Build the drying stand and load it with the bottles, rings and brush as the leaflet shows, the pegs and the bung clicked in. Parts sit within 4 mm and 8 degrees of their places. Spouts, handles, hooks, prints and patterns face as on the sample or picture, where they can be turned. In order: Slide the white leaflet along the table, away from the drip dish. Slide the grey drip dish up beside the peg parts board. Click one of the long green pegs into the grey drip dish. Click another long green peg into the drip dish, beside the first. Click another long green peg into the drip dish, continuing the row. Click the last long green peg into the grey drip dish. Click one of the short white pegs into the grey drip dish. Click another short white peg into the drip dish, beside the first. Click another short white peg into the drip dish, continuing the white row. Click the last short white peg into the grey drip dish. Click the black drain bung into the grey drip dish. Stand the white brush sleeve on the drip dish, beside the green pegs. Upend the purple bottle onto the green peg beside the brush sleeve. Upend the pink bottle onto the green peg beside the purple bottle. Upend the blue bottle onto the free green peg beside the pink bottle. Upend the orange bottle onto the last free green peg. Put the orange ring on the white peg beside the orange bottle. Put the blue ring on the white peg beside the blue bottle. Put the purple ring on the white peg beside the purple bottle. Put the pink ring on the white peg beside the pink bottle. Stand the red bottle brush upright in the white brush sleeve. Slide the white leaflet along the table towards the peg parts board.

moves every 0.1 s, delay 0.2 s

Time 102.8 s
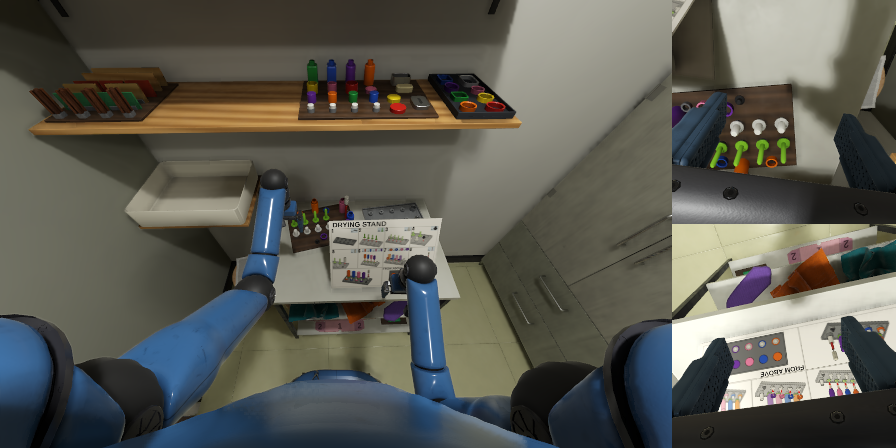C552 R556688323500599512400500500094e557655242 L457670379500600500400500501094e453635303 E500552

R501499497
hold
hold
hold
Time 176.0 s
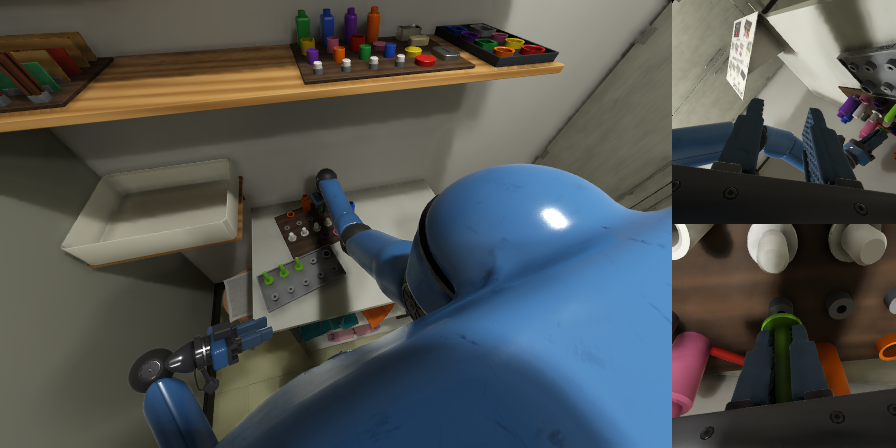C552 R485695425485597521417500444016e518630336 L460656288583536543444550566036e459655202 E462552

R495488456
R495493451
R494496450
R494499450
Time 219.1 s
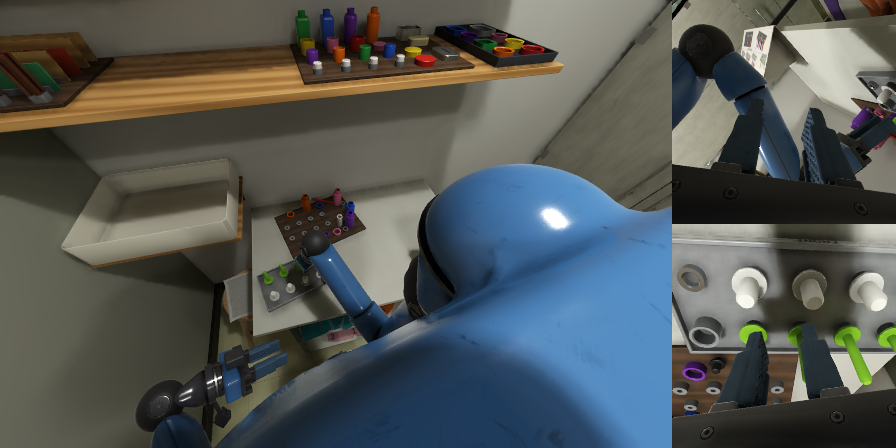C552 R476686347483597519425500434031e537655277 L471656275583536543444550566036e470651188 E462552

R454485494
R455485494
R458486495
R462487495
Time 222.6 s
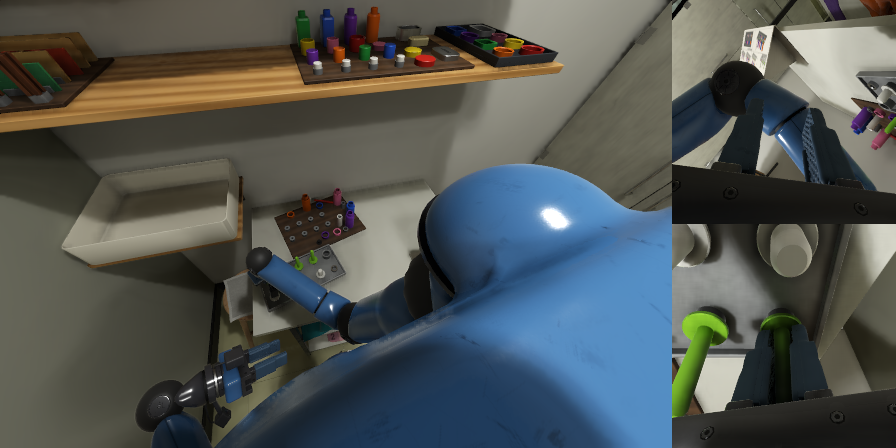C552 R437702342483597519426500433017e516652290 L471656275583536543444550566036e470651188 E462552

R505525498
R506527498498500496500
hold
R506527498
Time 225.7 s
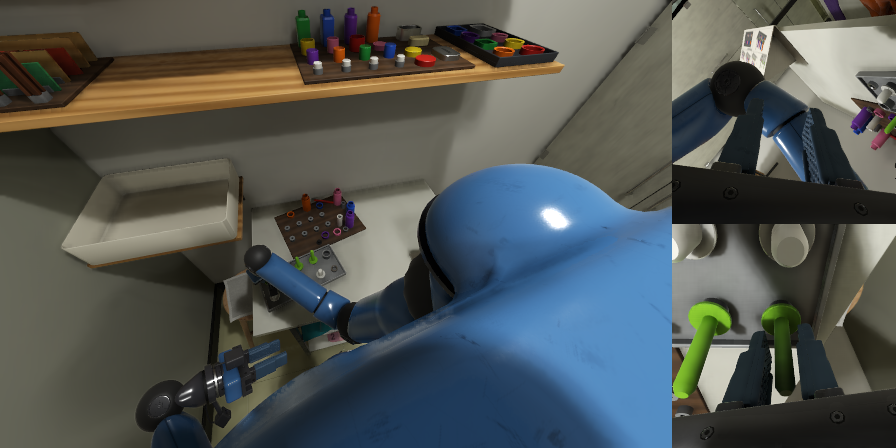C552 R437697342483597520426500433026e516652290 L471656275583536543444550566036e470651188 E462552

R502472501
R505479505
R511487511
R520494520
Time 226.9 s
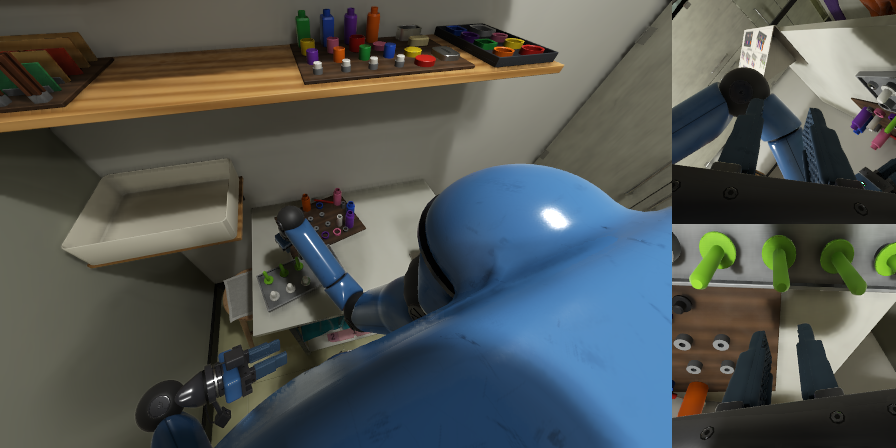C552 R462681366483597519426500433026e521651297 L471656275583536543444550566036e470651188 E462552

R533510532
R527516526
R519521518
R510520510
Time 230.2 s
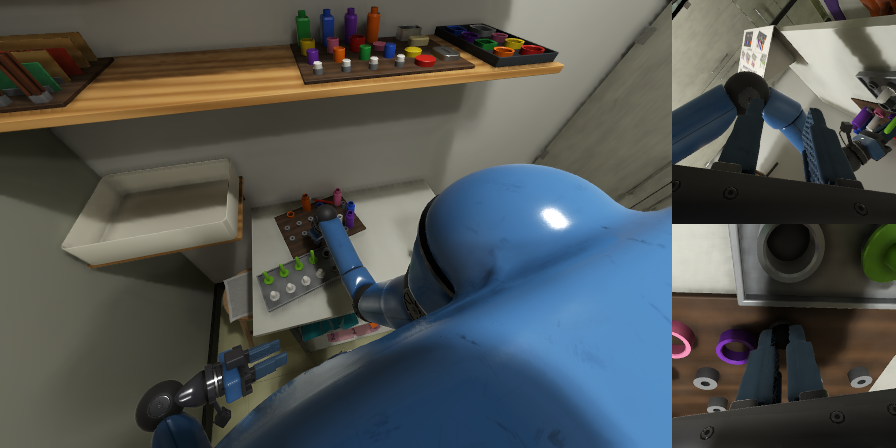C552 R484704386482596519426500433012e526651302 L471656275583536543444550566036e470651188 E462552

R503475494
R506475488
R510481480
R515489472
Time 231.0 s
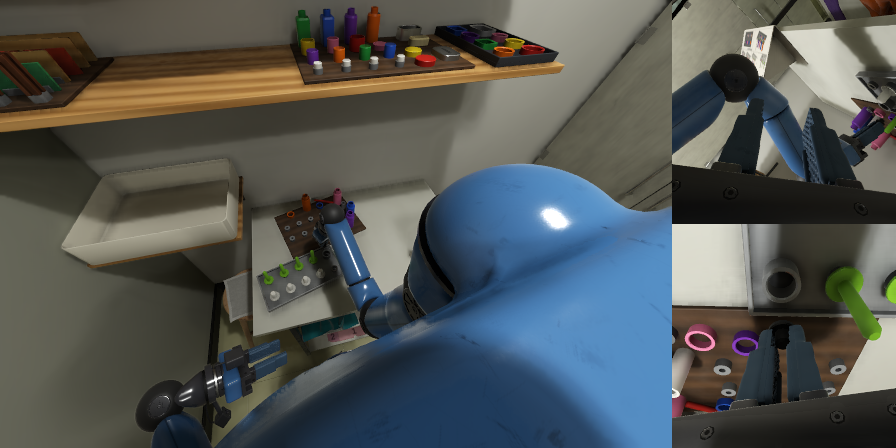C552 R490691373482596520426500433012e532654290 L471656275583536543444550566036e470651188 E462552

R514506473
R510507481 L500500500
R506510489
R502512496
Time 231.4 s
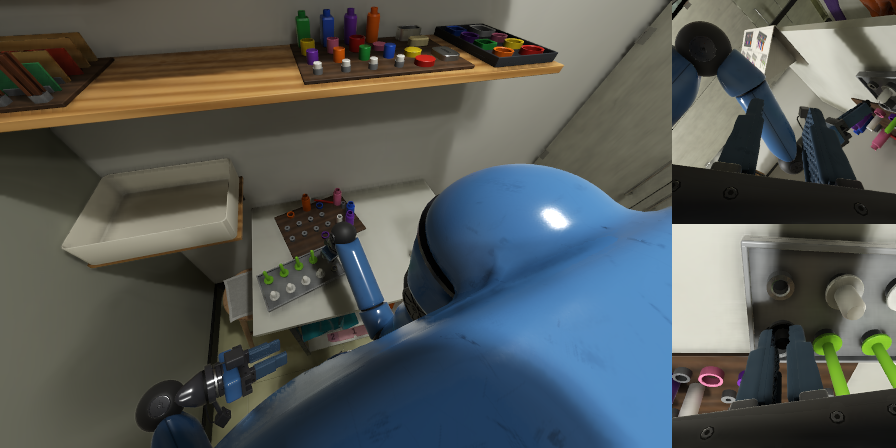C552 R498693358482596520426500433012e538655275 L471656275583536543444550566036e470651188 E462552

R500508499
R500502500
hold
hold
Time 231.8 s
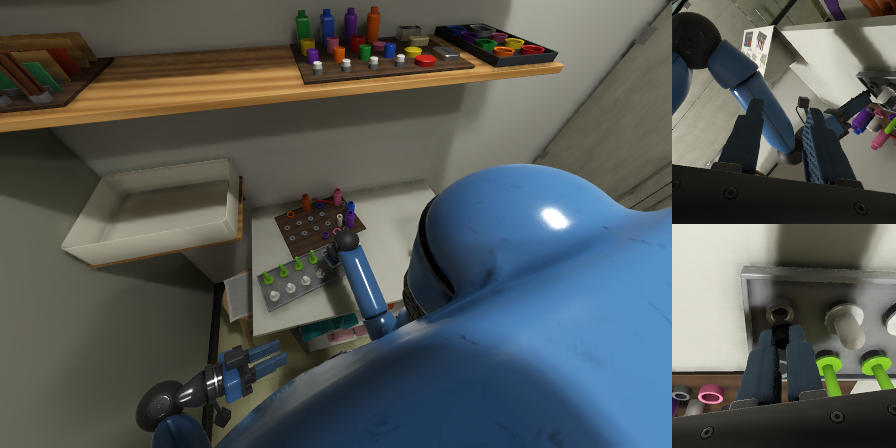C552 R500697355482596519426500433012e540655271 L471656275583536543444550566036e470651188 E462552

R501503500
R501507500
R501508500500501500500
R500508500
R500508500
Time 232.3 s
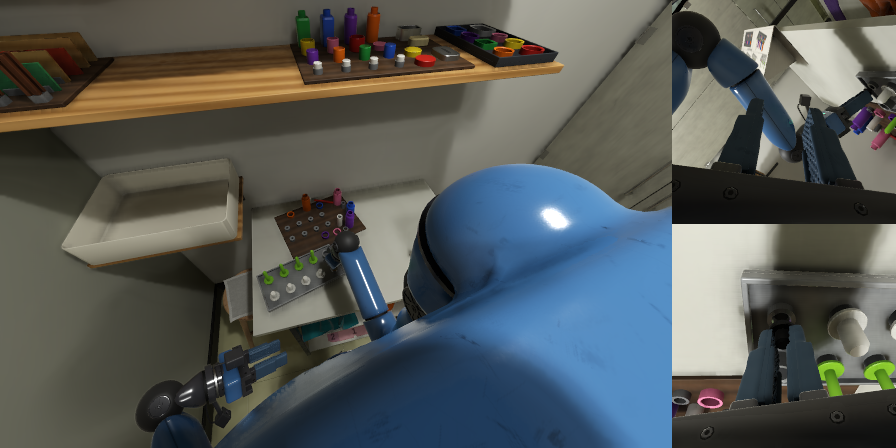C552 R500699355482596519425500433012e540655270 L471656275583536543444550566036e470651188 E462552

R500508499
R501513498498500499500
R502518497
R502521497497500499500
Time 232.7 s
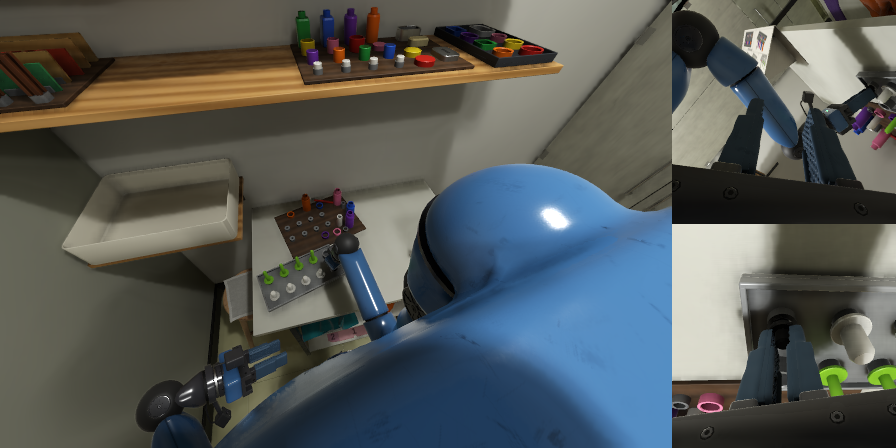C552 R500702356482596520425500434012e540655271 L471656275583536543444550566036e470651188 E462552

R502525497496500498500
R501524497
R502525497
R502525497496500499500
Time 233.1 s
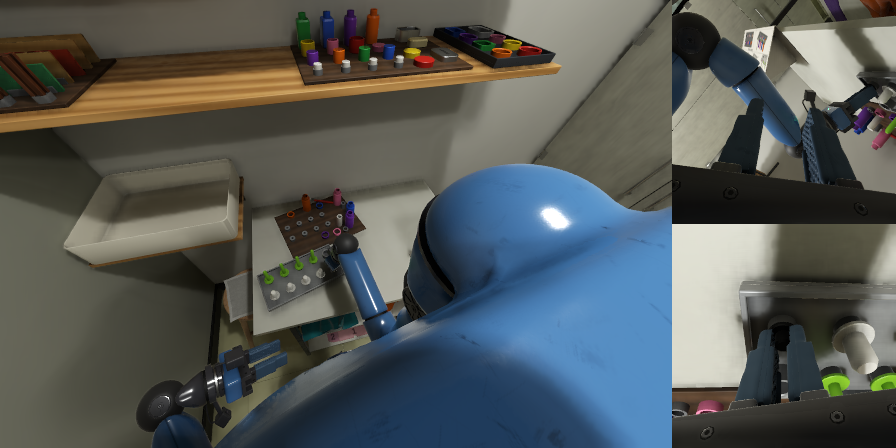C552 R500703357484597519425500434013e540655272 L471656275583536543444550566036e470651189 E462552

hold
hold
R501514498499500500500
R500504500501500501500
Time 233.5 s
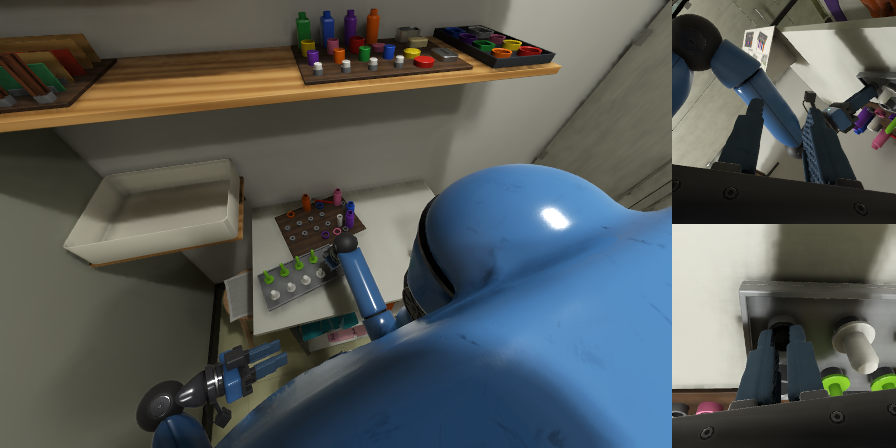C552 R500703357484597518425500434013e540655273 L471656275583536543444550566036e470651189 E462552

R499500500
R499498501501500501500
hold
hold
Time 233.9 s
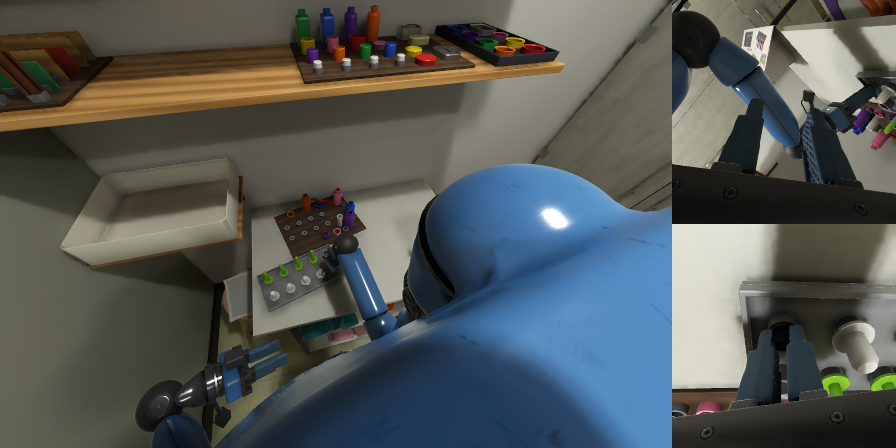C552 R500703354484597518425500434012e540655270 L471656274583536543444550566036e470651187 E462552

hold
hold
R499498500501500501512
hold
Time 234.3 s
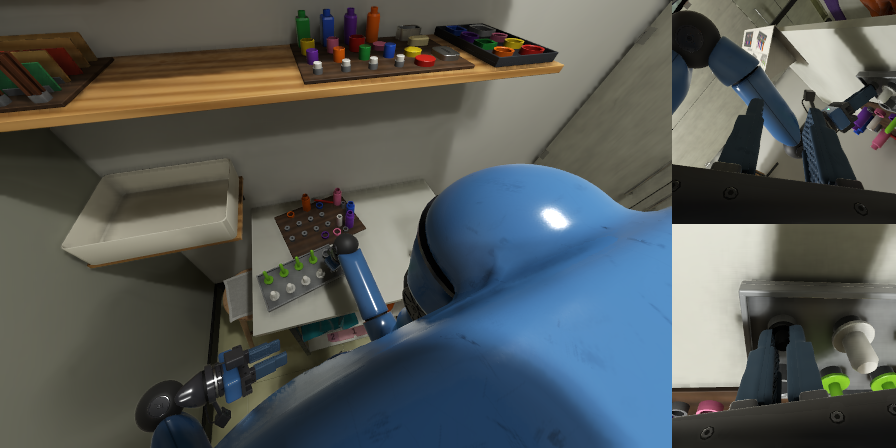C552 R500703355483597519425500434012e540655270 L471656275583536543444550566036e470651188 E462552

hold
R500500500500500500500
R501500500
R501494500
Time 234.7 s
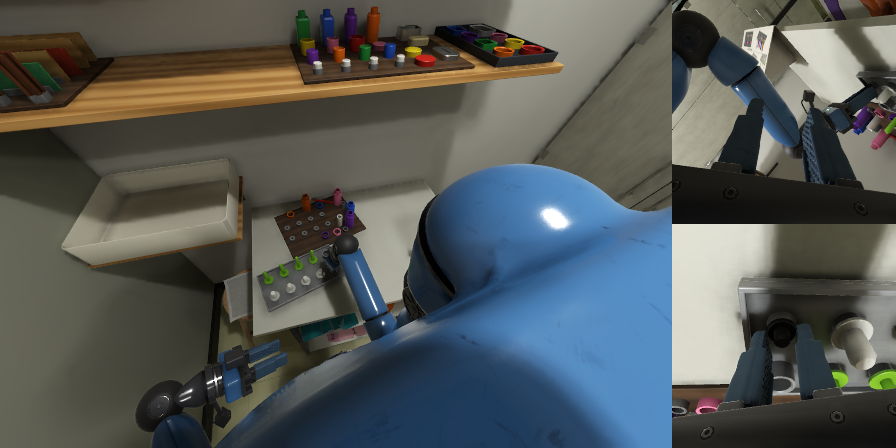C552 R500702355483597519425500434024e540655270 L471656275583536543444550566036e470651188 E462552

R500488499
R500486500
R500488500
R500494500
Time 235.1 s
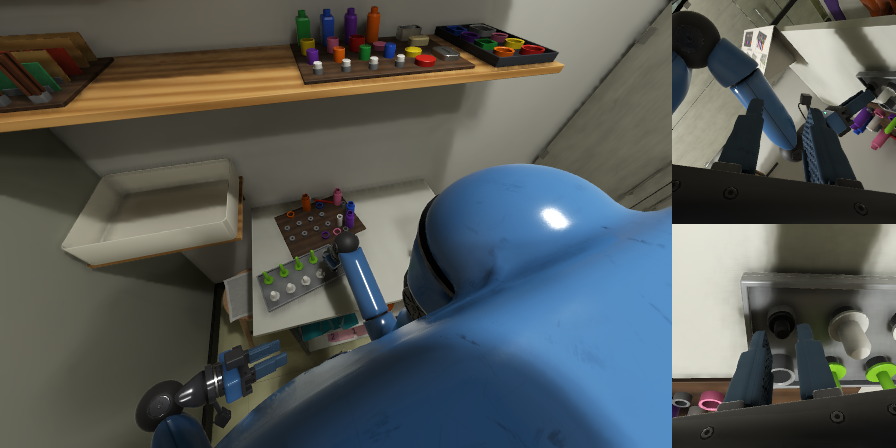C552 R500699355483597519425500434024e540655270 L471656274583536543444550566036e470651187 E462552

hold
R500500500
hold
R500499501500499500500
R501498509500497500500
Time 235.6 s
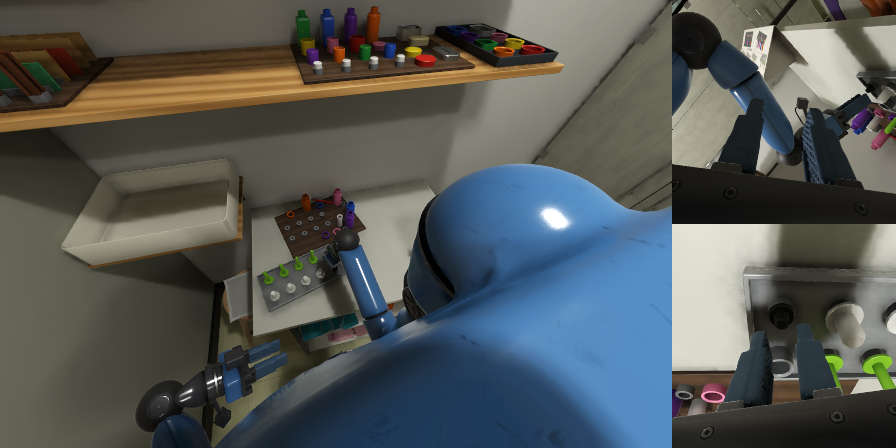C552 R500696355483597519425500434024e540655271 L471656274583536543444550566036e470651188 E462552

R502496519500494500515
R502493530499490499500
R503490538499487499500
R504489543500486500500
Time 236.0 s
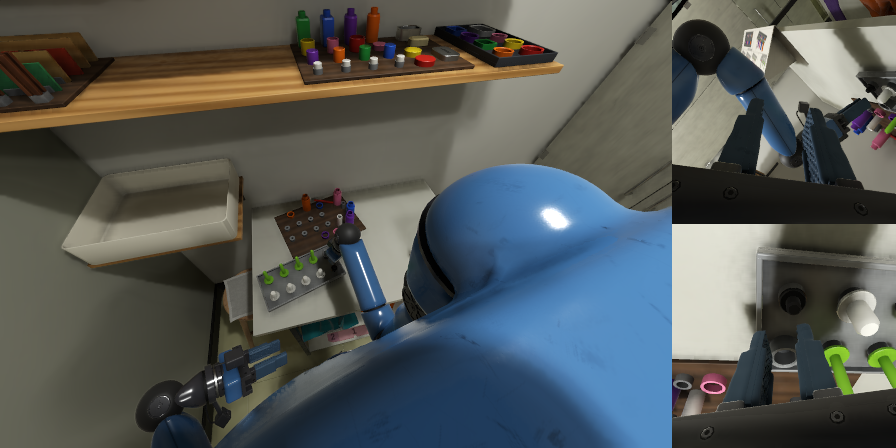C552 R501695361482597518430500429024e538655275 L471656275583536543444550566036e470651188 E462552

R505488545500485500500
R505488545500485499500
R504488545500486499500
R503488544500486500500
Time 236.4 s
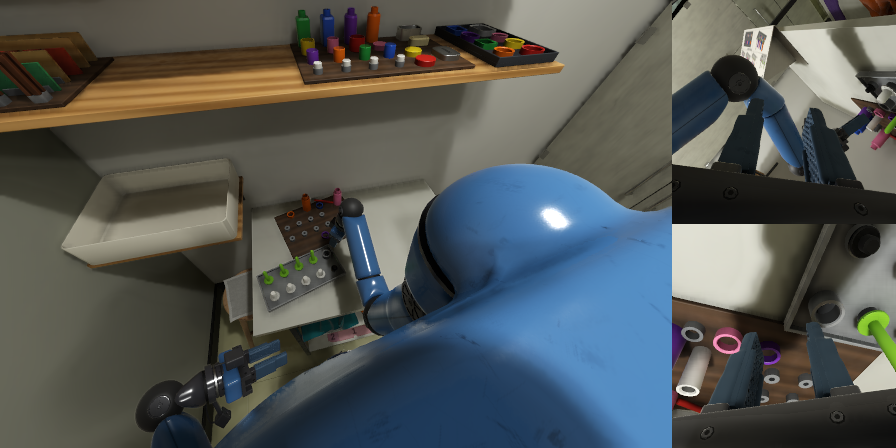C552 R503690380479597513447499415039e533653294 L471656274583536543444550566036e470651187 E462552

R504488544501487501500
R504489541501487501500
R504491536501488500500
R503496527501490500500
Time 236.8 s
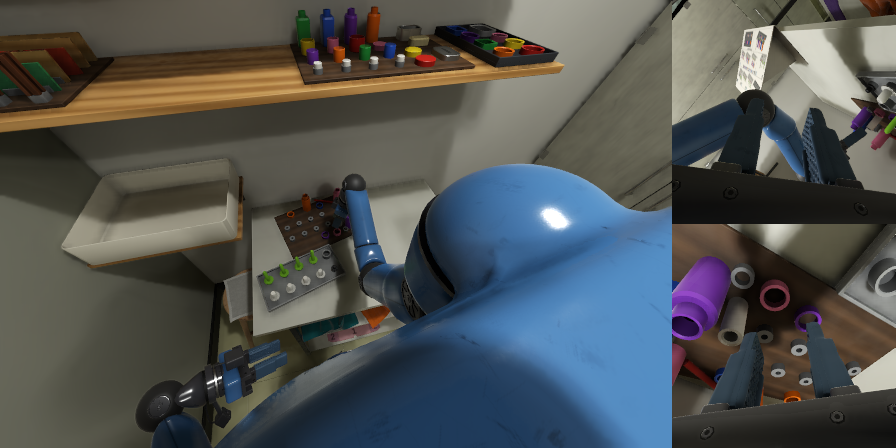C552 R504685400476597508467499406039e531646316 L471656274583536543444550566036e470651187 E462552

R502502518501493500500
R501508510500496500500
R500511504
R500507502
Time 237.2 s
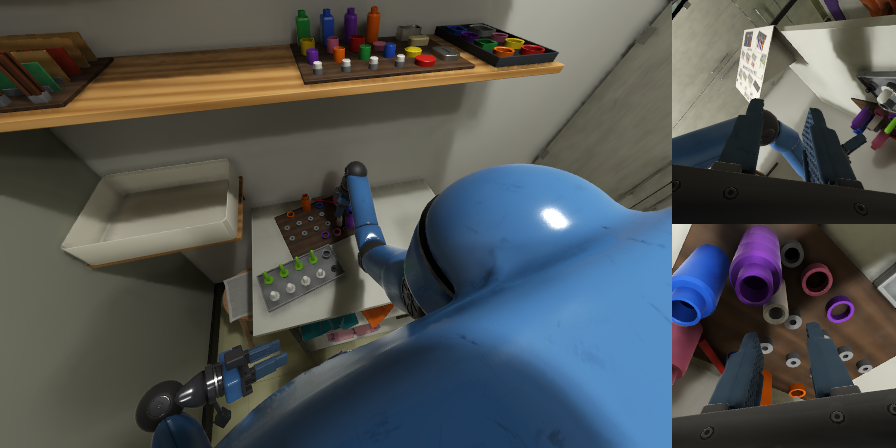C552 R505685411475597505480500402039e531639329 L471656274583536543444550566036e470651187 E462552

R500502500501500500500
hold
hold
R500507500
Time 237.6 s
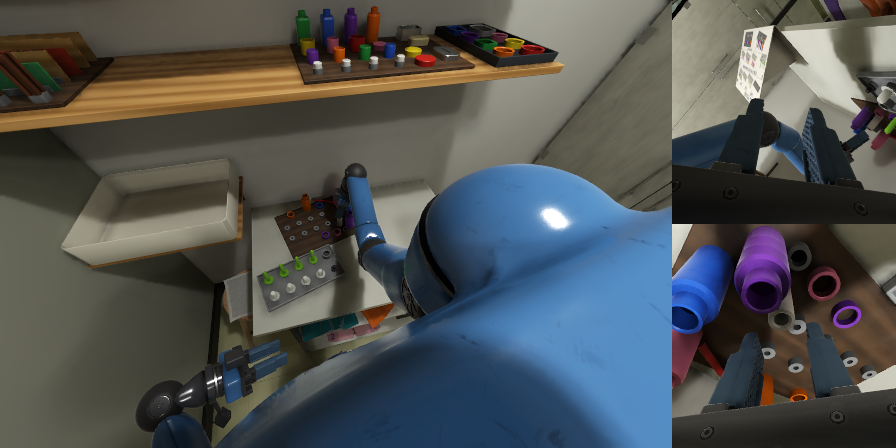C552 R505687411475597505481500402039e531638330 L471656274583536543444550566036e470651187 E462552

R500515500
R501518500
R501518500
R500515500
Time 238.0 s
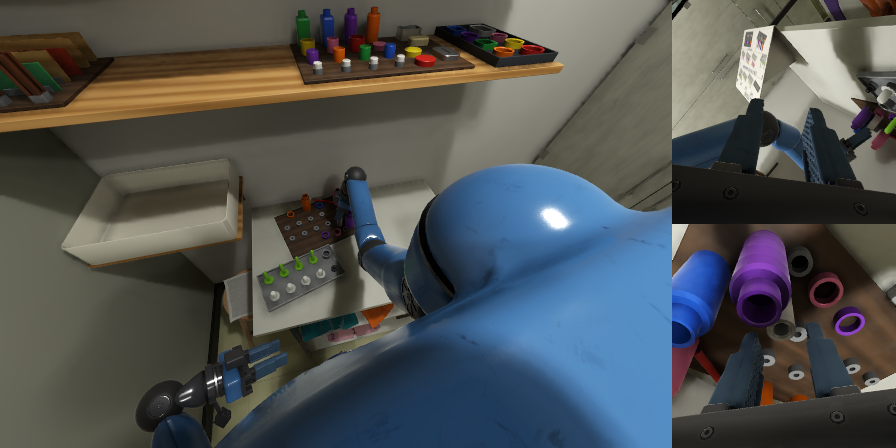C552 R505692412475597505481500402039e531638329 L471656275583536543444550566036e470651188 E462552

R500511500
R500505499
R500501500
hold
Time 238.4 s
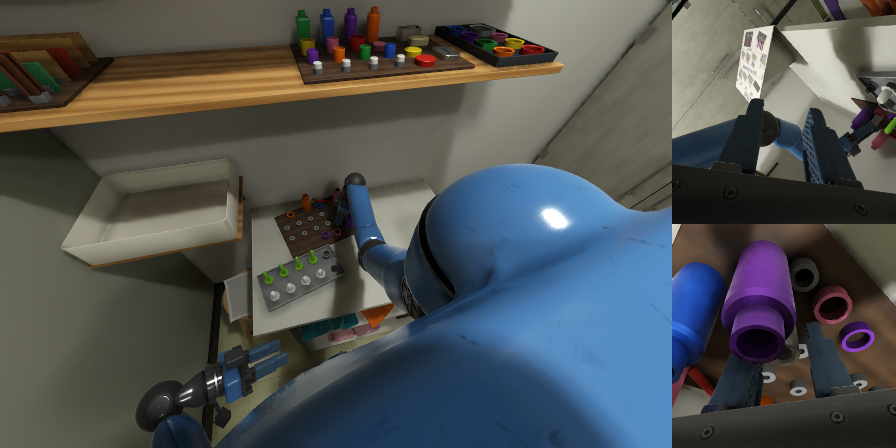C552 R506698411475597505481500402039e531638329 L471656274583536543444550566036e470651188 E462552

R500499500500500500479
hold
hold
R500500500
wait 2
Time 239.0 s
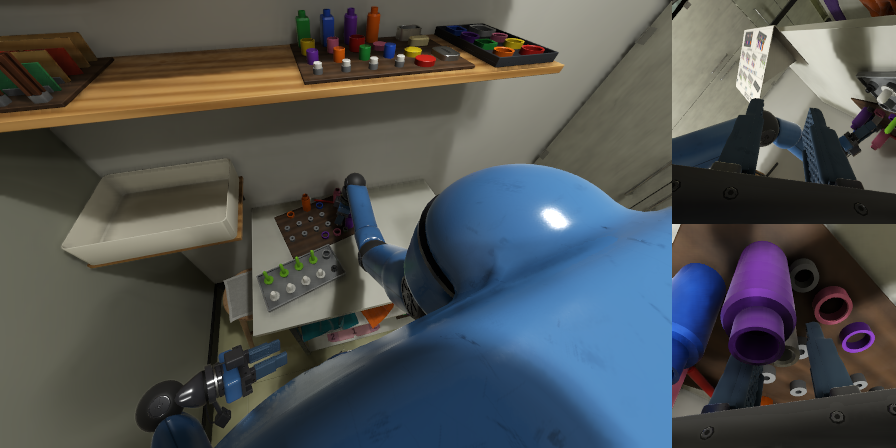C552 R506698411475597505481500402033e531638329 L471656274583536543444550566036e470651188 E462552

hold
hold
R500490499500500500490
R499480498500501500500
R497479492500503500500
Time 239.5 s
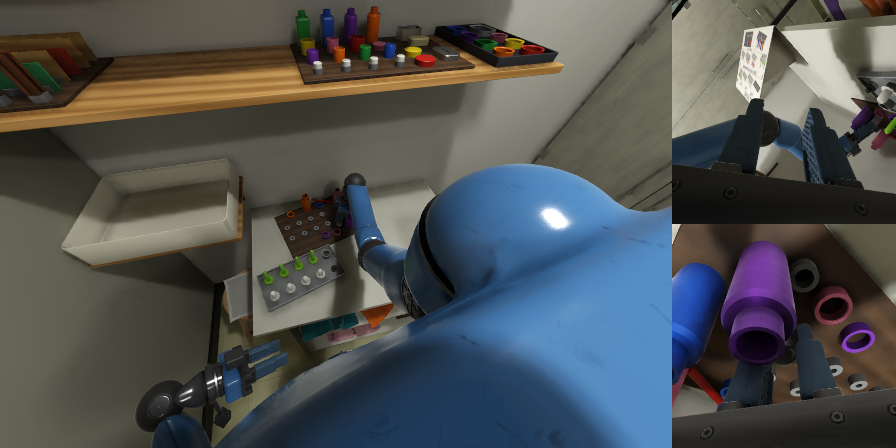C552 R506697411475597505481500402024e531638329 L471656274583536543444550566036e470651188 E462552

R494484483500506500500
R490489470499511500500
R487492460499515500500
R484494453500516500500
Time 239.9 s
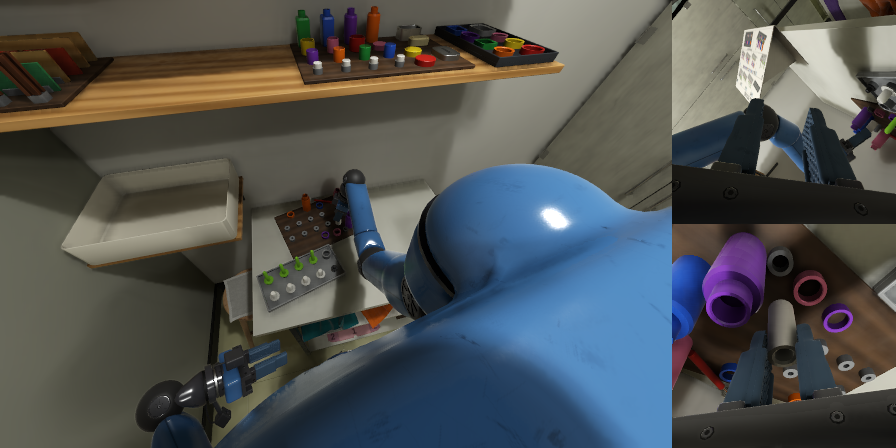C552 R504689406475597507474500404024e530641325 L471656274583536543444550566036e470651187 E462552

R483494451500516500500
R484494452499516500500
R485495456499515500500
R488498465500513500500
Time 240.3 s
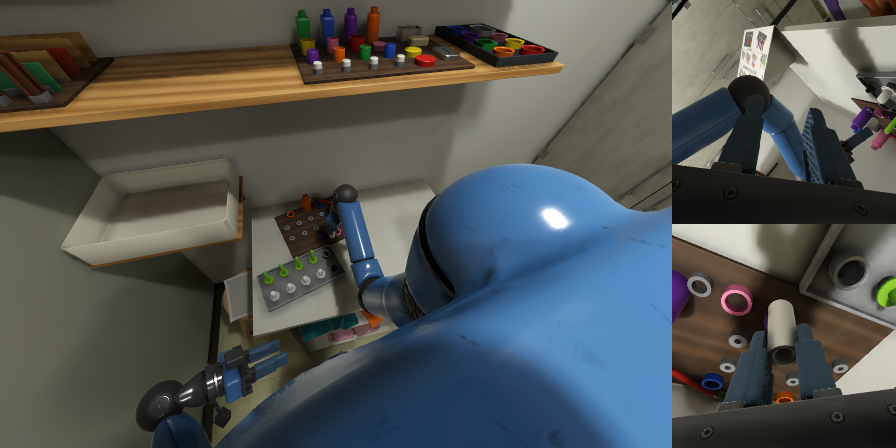C552 R497686386478597513451501413024e530650306 L471656275583536543444550566036e470651188 E462552

R491501475500510501500
R495507486500506501500
R498512493
R499509497499501500500
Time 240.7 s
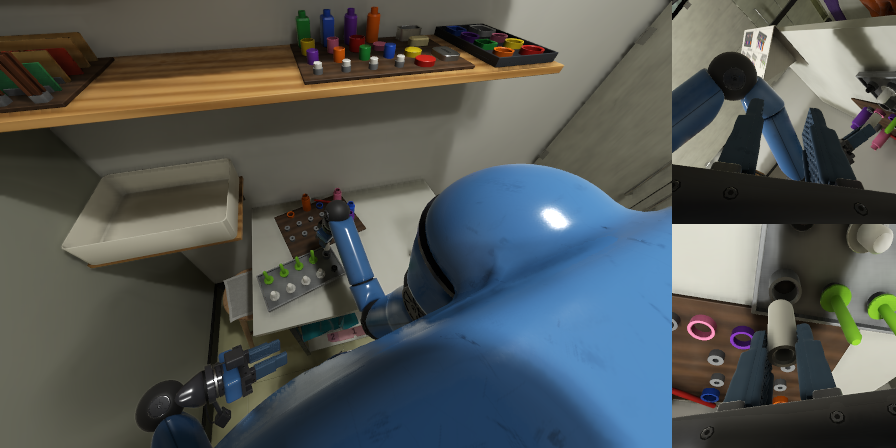C552 R492686372480597517436500423024e532654292 L471656275583536543444550566036e470651188 E462552

hold
hold
hold
R500504501
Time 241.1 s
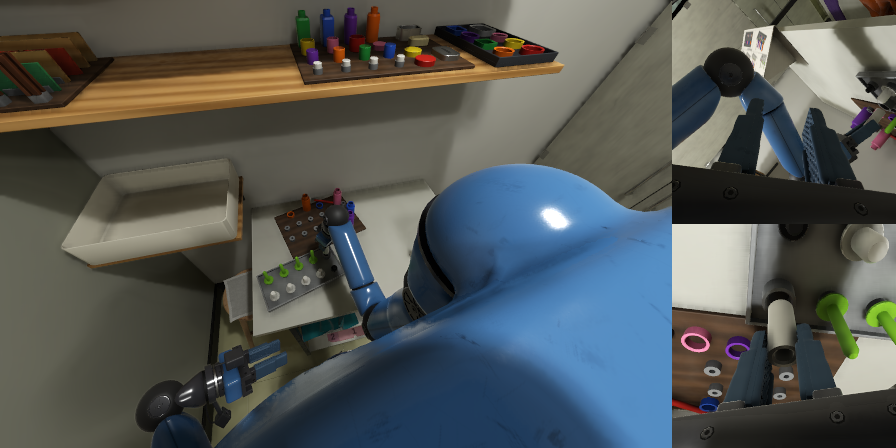C552 R492689370481597516435500424024e532654289 L471656274583536543444550566036e470651187 E462552

R501508502
R501509501
R500509500
R500509500
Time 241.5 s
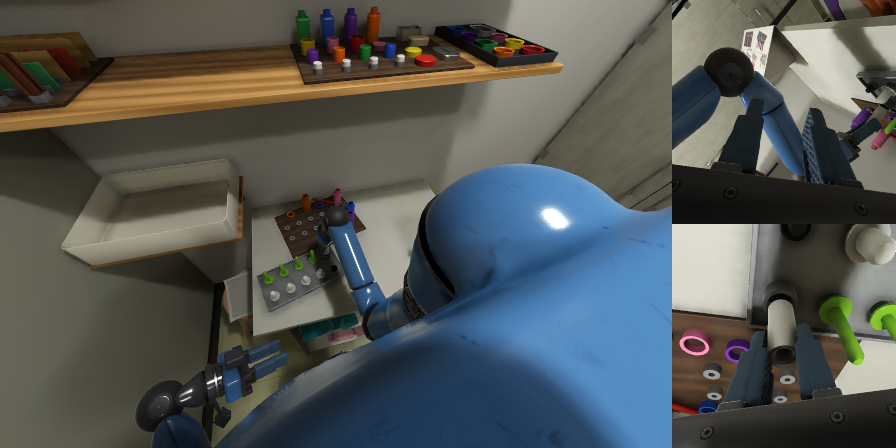C552 R492691371481597516435500424024e532654290 L471656275583536543444550566036e470651188 E462552

R500509500
R500509500
R500509500500500500513
hold
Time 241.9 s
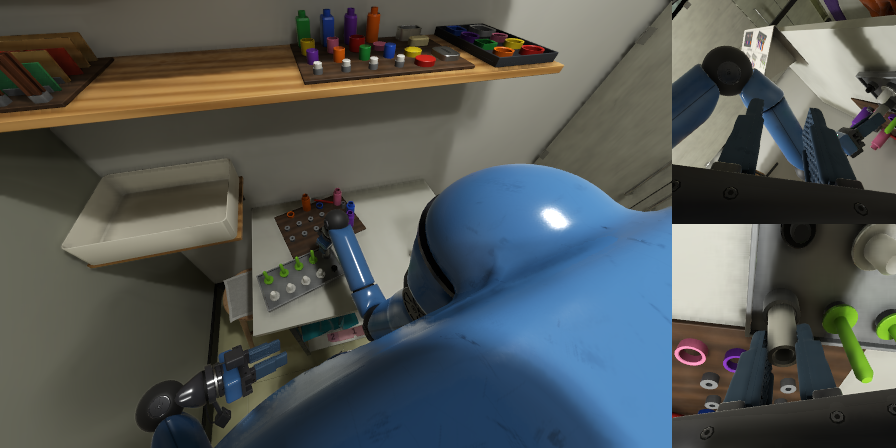C552 R492695371481597516435500424024e533654289 L471656275583536543444550566036e470651188 E462552

R500501500
hold
hold
R500501500
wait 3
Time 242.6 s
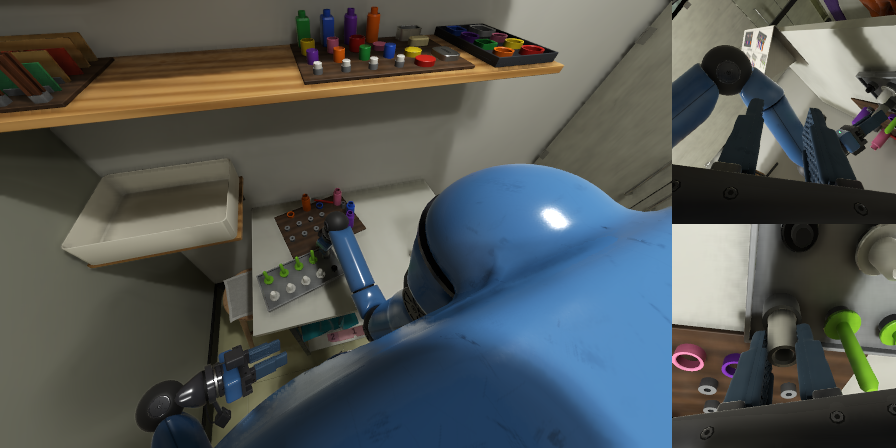C552 R492697371481597516435500424024e533654288 L471656275583536543444550566036e470651188 E462552

hold
hold
hold
R500489500
R501479500
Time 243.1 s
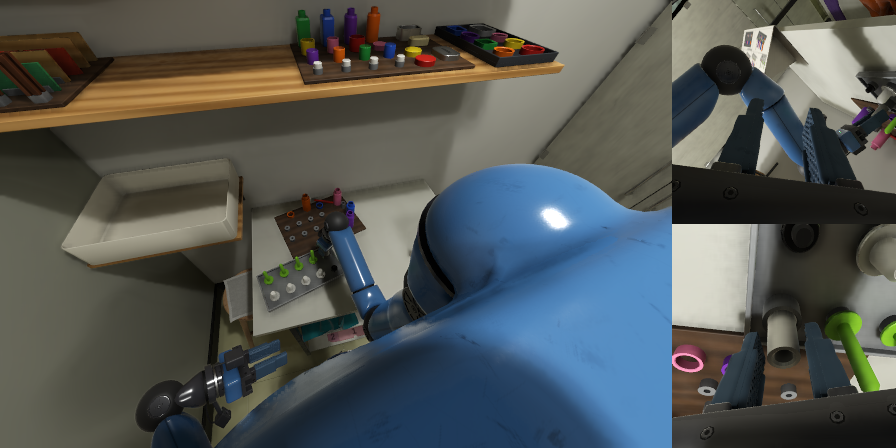C552 R492697371481597516435500424037e533654288 L471656274583536543444550566036e470651188 E462552

R502475503
R505476509500501500500
R512480520500502500500
R519485530499503500500
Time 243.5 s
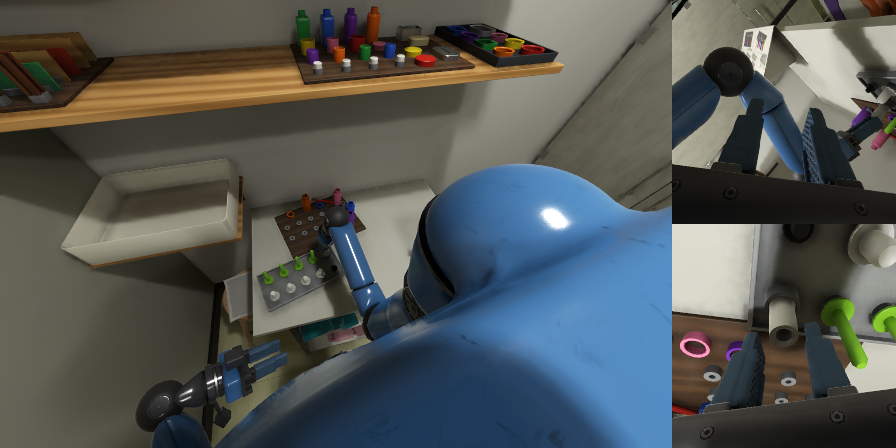C552 R492690371481597517435500424037e532654290 L471656275583536543444550566036e470651188 E462552

R524486537500503500500
R526485541500504500500
R527484543500504500500
R527484542501504500500
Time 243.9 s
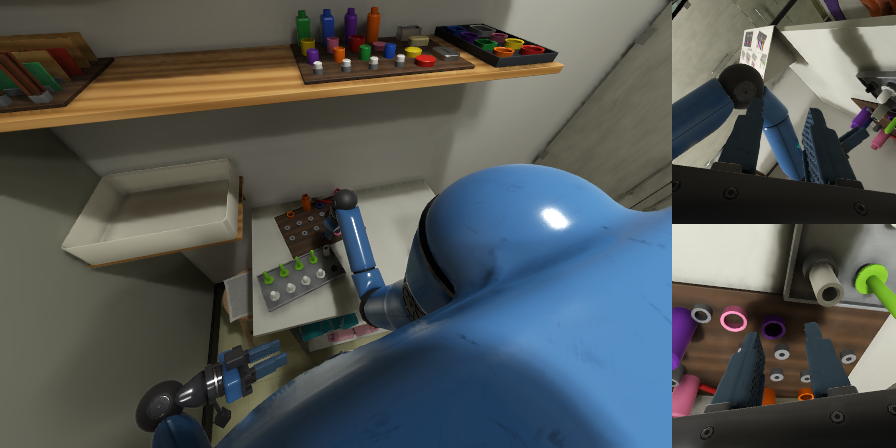C552 R500682384481597517432499427037e531652301 L471656275583536543444550566036e470651188 E462552

R524486538501503500500
R521488534501503499500
R517493527500503499500
R512499519500502500500
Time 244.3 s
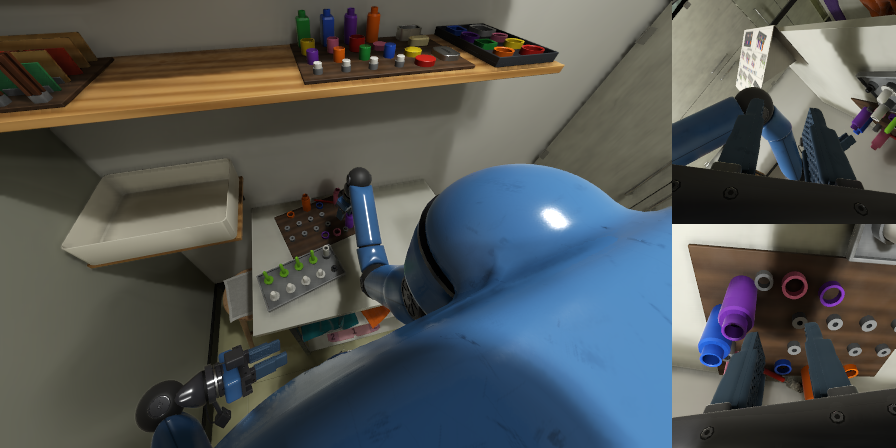C552 R511676402481597518428499431037e532646317 L471656274583536543444550566036e470651187 E462552

R507507511
R503512505501501500500
R501509501
hold
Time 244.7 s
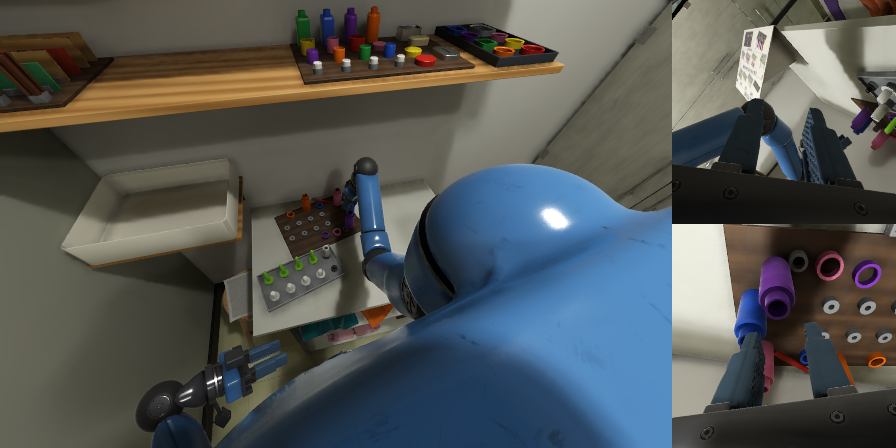C552 R517675411482597519426499433037e534642324 L471656274583536543444550566036e470651187 E462552

hold
hold
R500510499
R500521499
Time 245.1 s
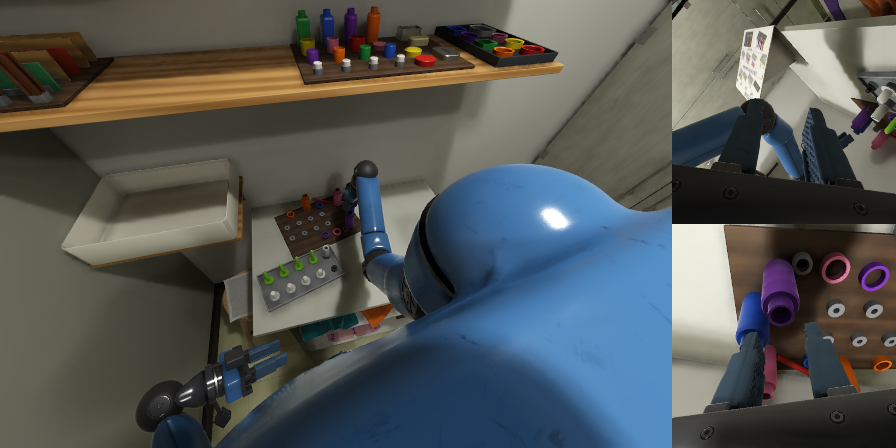C552 R517678412483597519425500433037e534642323 L471656275583536543444550566036e470651188 E462552

R500522499
R500517500
R500509500
hold
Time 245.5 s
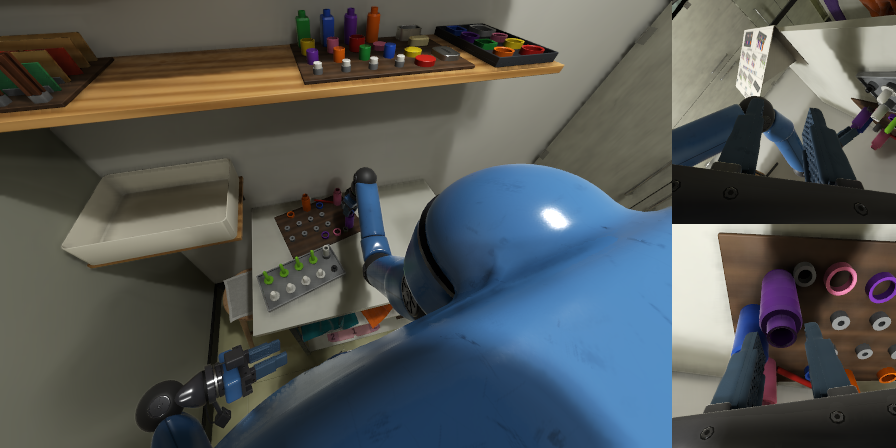C552 R517686411483597519425500433037e534643322 L471656274583536543444550566036e470651188 E462552

hold
R500500500500500500482
hold
hold
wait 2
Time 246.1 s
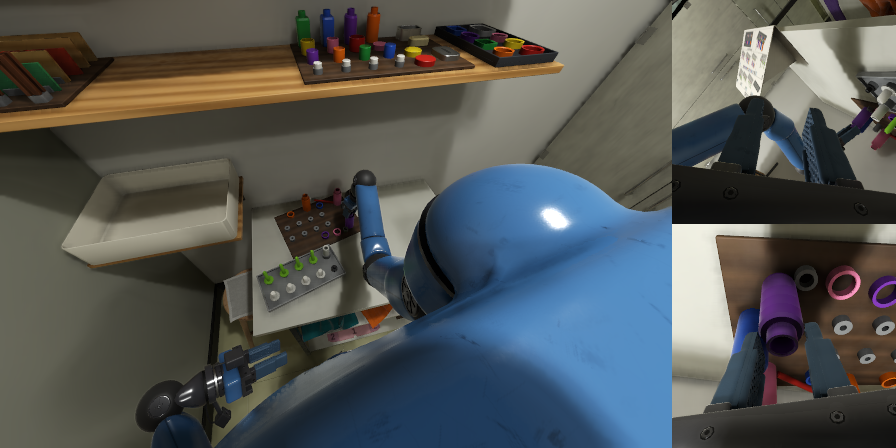C552 R517687411483597519425500433036e534644321 L471656275583536543444550566036e470651188 E462552

hold
R500499500500500500492
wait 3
R500490499 L494495507498499497500
R498479498500500501500 L487489516495498494500
R490473494499501506500 L480485524491497492500
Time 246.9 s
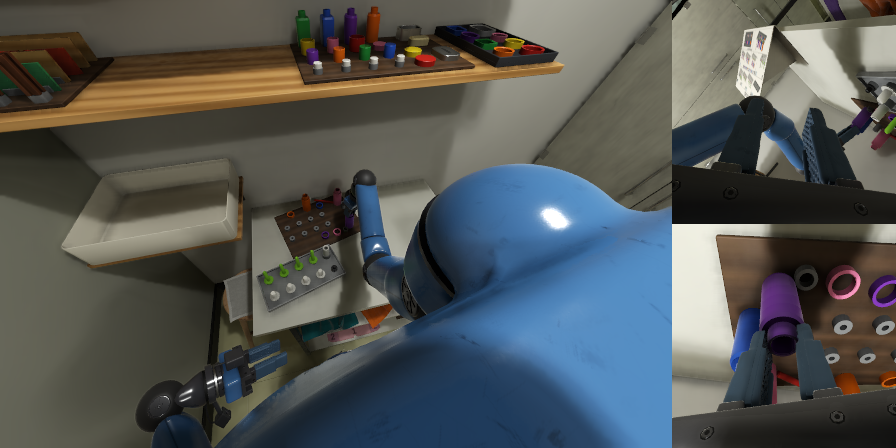C552 R517687411483597519425500433024e534644321 L471656274583536543444550566036e470651188 E462552

R482472488498503511500 L474482530489496490500
R477472483498504514500 L470479533488496488500
R472471479498504516500 L468477533488496488522
R469470477497503518500 L468477533488496488500
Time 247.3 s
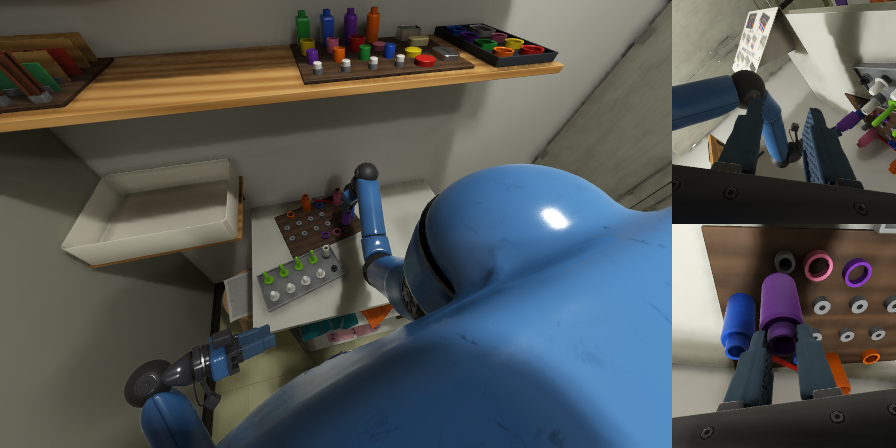C552 R513676408475595519424493435024e534644321 L462650284585531543448564556036e461654200 E462552

R468469476497503518500 L468477534488496488500
R467468475496504518500 L469475534489496488500
R466468474496503518500 L469474533489496488500
R465467474496503518500 L469474532488496487500
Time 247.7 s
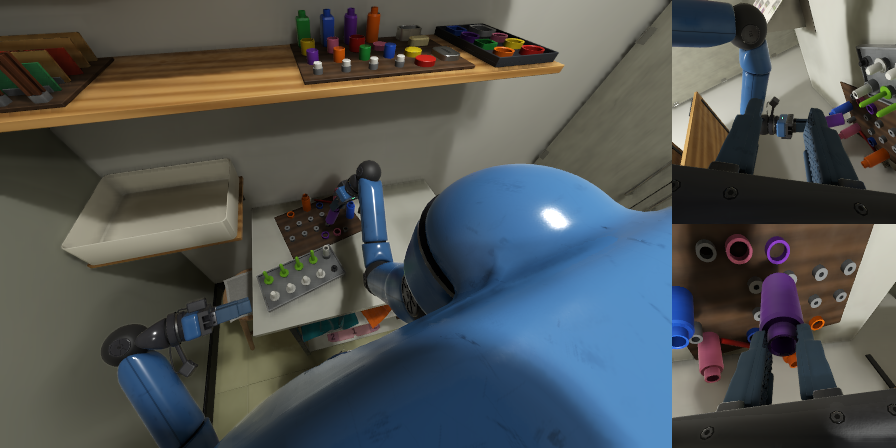C552 R500663399453586518425471440024e534646316 L448640300588523542459582540045e445655219 E462552

R465466474496503518500 L470473531489497487500
R466466474495502518500 L471472529489499487500
R466466474495502518500 L471471528488500487500
R467466475495502517500 L474472529488501487500
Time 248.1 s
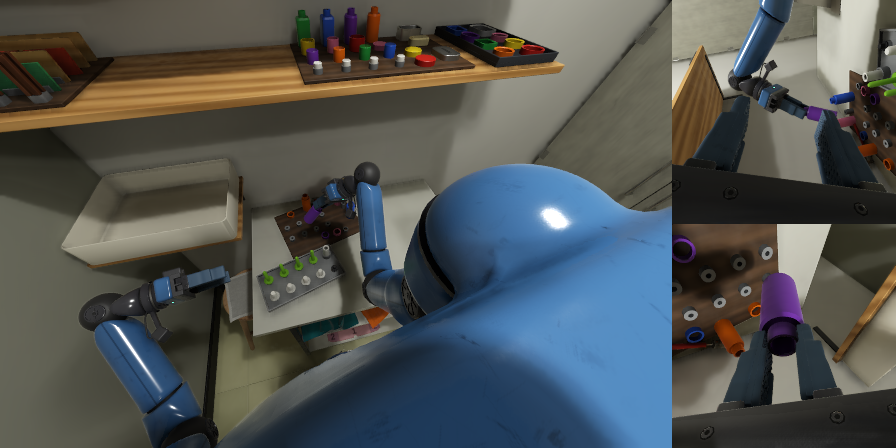C552 R485648387432572516433449447024e533649310 L434628314589513543475594522058e431649234 E462552

R468467475495502517500 L478474530488501488500
R469467475495501518500 L484477535488501489500
R469467475495501518500 L490480539487500490500
R470467476495501517500 L494483539488500491500
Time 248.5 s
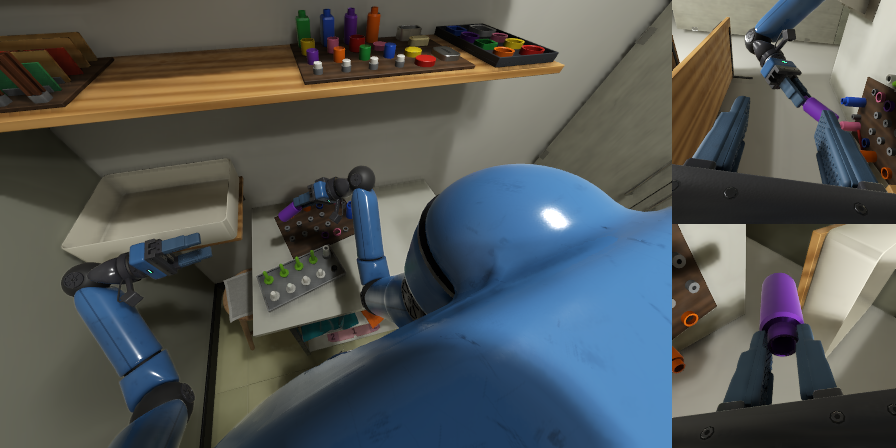C552 R470633376417553514447429453024e532651305 L422615327592503540495600504058e419640248 E462552

R471467476494500517500 L495486536490499492500
R471467476494500518500 L494489527492499494500
R471467476495500517500 L494492517494500496500
R474470478495500515500 L496495507
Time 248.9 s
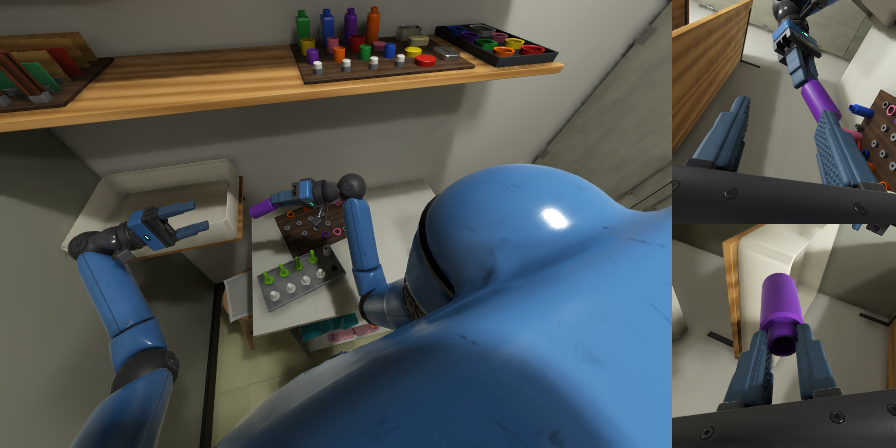C552 R456619365406531512467414461024e530652299 L418608344592497539510599486058e413628260 E462552

R478474481495500513500
R484480485497499511500
R490487490498499507500
R495494496499500504500
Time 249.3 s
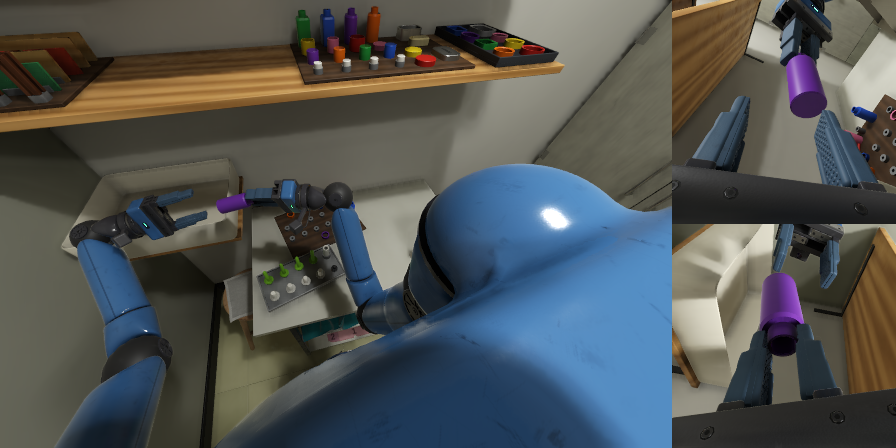C552 R445606355401509510488406468024e529653295 L417605349592495539513597480058e411624264 E462552

R499498499
hold
L500500500
L501500500
